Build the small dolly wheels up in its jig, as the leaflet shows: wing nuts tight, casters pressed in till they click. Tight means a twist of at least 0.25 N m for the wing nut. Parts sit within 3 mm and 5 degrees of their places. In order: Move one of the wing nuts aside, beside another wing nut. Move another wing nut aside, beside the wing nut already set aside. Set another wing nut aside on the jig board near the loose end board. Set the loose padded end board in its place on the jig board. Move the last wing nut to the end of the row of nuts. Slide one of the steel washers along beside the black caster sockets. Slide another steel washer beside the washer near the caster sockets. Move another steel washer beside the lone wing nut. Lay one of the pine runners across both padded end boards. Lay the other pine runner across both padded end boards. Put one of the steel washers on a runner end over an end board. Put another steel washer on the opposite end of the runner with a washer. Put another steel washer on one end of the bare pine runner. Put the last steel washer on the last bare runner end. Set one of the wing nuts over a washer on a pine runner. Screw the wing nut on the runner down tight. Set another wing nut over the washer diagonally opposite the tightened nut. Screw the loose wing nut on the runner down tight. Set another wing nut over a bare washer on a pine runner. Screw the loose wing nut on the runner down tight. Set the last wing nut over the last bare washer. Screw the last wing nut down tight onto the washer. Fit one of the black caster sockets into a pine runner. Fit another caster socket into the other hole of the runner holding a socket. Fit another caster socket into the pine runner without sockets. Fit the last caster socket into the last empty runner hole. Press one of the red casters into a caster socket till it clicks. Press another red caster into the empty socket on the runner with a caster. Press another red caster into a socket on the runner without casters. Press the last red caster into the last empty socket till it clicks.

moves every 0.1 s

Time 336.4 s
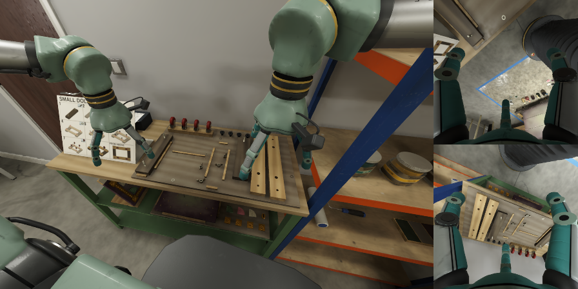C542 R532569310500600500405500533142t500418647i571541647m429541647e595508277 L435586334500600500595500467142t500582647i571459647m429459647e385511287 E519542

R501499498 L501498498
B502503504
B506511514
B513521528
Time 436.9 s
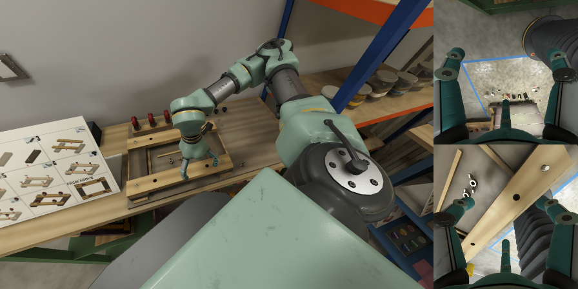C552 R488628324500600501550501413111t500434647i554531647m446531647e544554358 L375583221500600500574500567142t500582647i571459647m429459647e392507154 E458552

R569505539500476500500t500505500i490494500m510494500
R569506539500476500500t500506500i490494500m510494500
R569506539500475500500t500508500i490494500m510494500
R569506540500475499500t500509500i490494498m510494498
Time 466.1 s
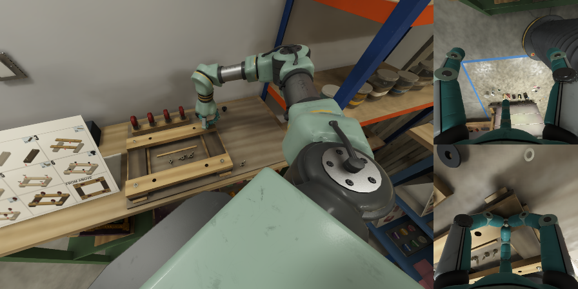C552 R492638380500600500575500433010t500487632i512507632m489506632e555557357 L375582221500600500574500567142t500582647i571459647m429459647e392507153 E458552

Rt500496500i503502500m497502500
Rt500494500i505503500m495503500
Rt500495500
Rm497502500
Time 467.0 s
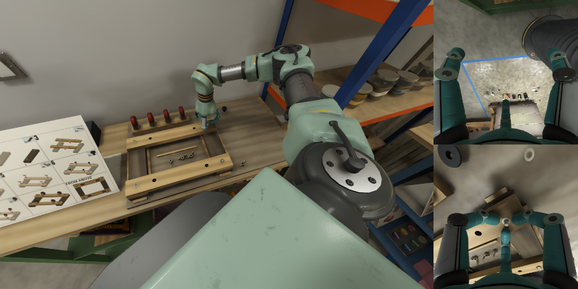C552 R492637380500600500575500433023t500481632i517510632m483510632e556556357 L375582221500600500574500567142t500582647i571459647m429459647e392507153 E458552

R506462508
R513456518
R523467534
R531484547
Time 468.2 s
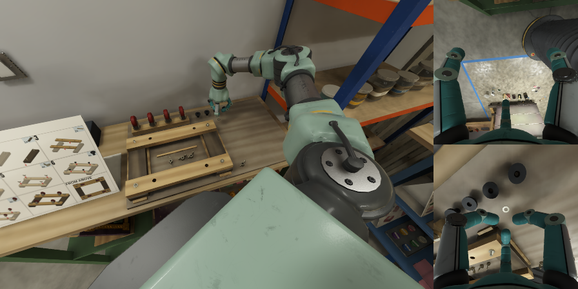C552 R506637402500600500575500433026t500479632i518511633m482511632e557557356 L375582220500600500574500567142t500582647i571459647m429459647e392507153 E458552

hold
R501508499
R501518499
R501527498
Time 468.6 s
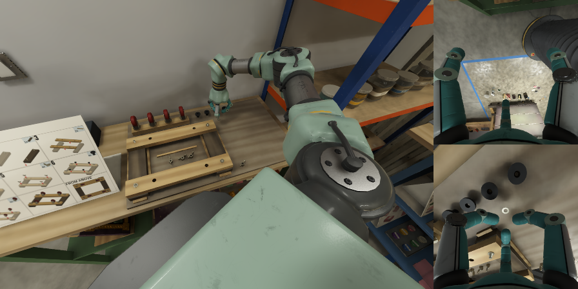C552 R506640402500600500575500433026t500479632i518511633m482511632e556559356 L375582221500600500574500567142t500582647i571459647m429459647e392507153 E458552

R500529499
R500525499
R500518499
hold
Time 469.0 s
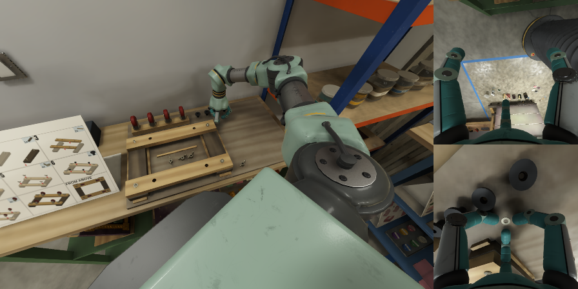C552 R506649402500600500575500433026t500479632i518511633m482511632e554564356 L375582220500600500574500567142t500582647i571459647m429459647e392507153 E458552

hold
Rt500500501
R501501499t500504501i497498501m503498501
Rt500505501i496498501
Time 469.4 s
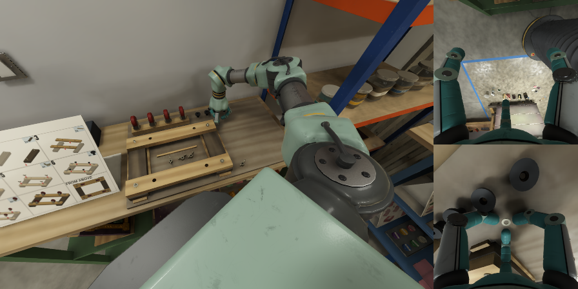C552 R506649402500600500574500433024t500480633i517510633m483510633e554564357 L375582221500600500574500567142t500582647i571459647m429459647e392507154 E458552

Rt500505500m504497500
Rt500504500i496497500m504497500
Rt500504500i495497500m504497500
Rt500504500m504498500
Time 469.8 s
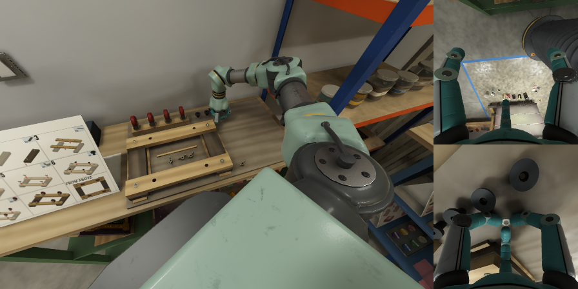C552 R506649402500600500574500433014t500486633i513508633m487507633e553564357 L375582221500600500574500567142t500582647i571459647m429459647e392507154 E458552

Rt500504500i496497500m504498500
Rt500504500i496497500m504498500
Rt500504500i496497500m504497500
Rt500501499i497498498m502498498
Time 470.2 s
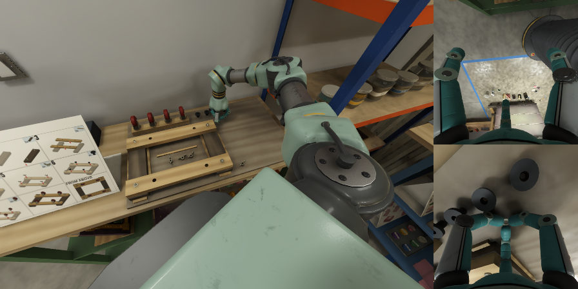C552 R506649402500600500574500433009t500488634i512507634m489507634e553564357 L375582221500600500574500567142t500582647i571459647m429459647e392507154 E458552

R502503498t500503497i495497496m505497496
hold
hold
hold
R501490498
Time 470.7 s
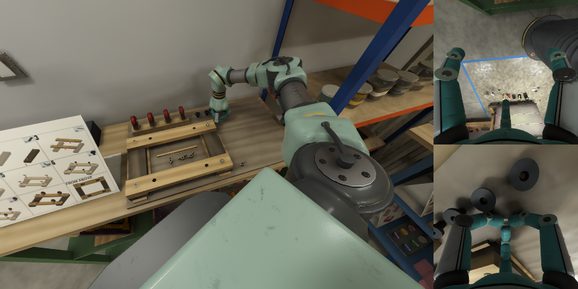C552 R506649402500600500574500433010t500487633i512506633m489506633e554564357 L375582221500600500574500567142t500582647i571459647m429459647e392507154 E458552

R499476497
R491457494
R481446489e496470503
R464447479
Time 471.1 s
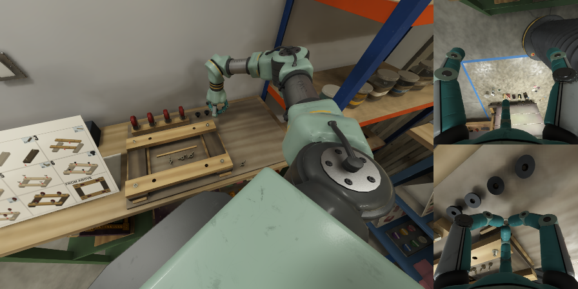C552 R503638400500600500575500433010t500487633i512506633m489506633e555558356 L375582220500600500574500567142t500582647i571459647m429459647e392507153 E458552

R450457472
R438474466
R433487465
R431497463
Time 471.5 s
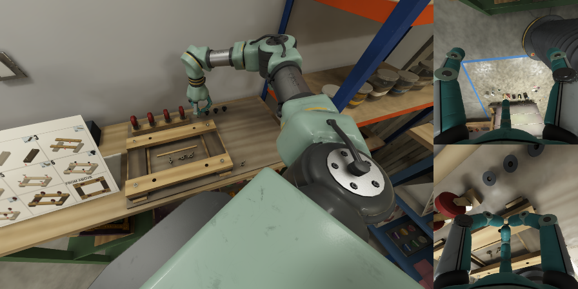C552 R481627389500600500575500433010t500487633i512506633m489506633e545551358 L375582221500600500574500567142t500582647i571459647m429459647e392507154 E458552

R431501463
R432503462
R432503463
R432503463
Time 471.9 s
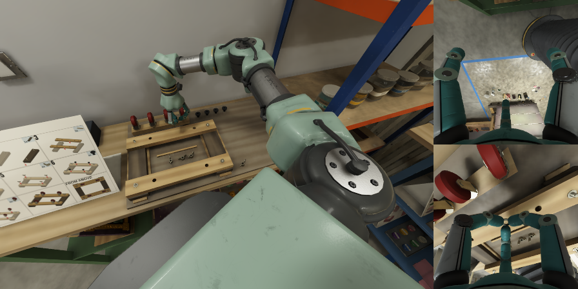C552 R459628378501600500575500433010t500487633i512506633m489506633e525553357 L375582220500600500574500567142t500582647i571459647m429459647e392507153 E458552

R432503463500500501500
R432503463
R433502463
R436502465
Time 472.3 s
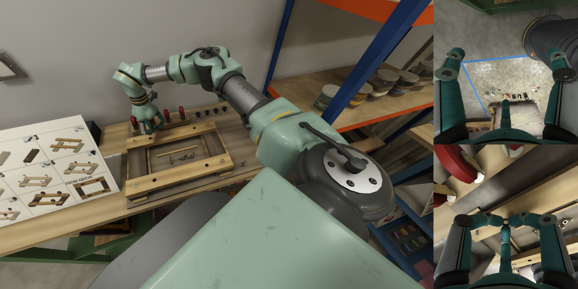C552 R432629363500600500575500433010t500487633i512506633m489506633e503555350 L375582220500600500574500567142t500582647i571459647m429459647e393507153 E458552

R441502467
R453501474
R466501480
R482500490
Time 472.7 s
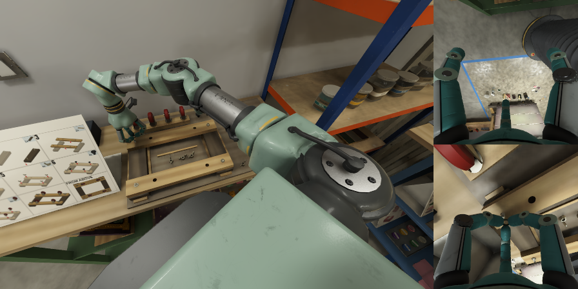C552 R415630355500600500575500433010t500487633i512506633m489506633e485558339 L376582221500600500574500567142t500582647i571459647m429459647e393507154 E458552

hold
hold
hold
hold
